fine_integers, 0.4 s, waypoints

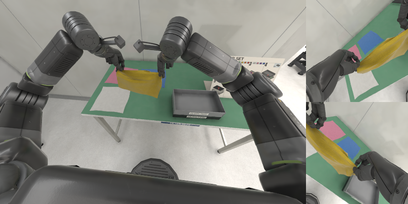R 479 8 320, -2 0 -100, 99 15 -2, 0, tips 22 49 119, 22 65 124, 5 38 120, -10 43 56, -22 42 51. L 485 219 323, -3 0 -100, -100 7 3, 0, tips 21 -62 119, 24 -73 125, 6 -48 121, -10 -43 56, -22 -42 51. Base. Head 6 52. Camera 75 5 629, 61 7 -79, 10 -99 0
47864,756,31960,-20396,-23688,120,0,2186,4944,11926,2245,6466,12356,500,3798,12032,-1002,4257,5570,-2163,4169,5071,48453,21896,32272,21239,-22845,-339,0,2095,-6155,11875,2355,-7336,12486,569,-4768,12090,-1008,-4311,5587,-2185,-4172,5095,0,0,0,1043,9061

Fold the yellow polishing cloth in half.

47191,1366,32182,-20521,-23698,129,0,1818,6115,11302,2264,5874,12210,419,3437,11789,-1057,4198,5607,-2126,4167,5077,47819,22819,32341,21335,-22784,-275,0,1861,-7266,11207,2203,-6363,12266,551,-4446,11919,-1023,-4339,5571,-2143,-4156,5134,0,0,0,1074,9052
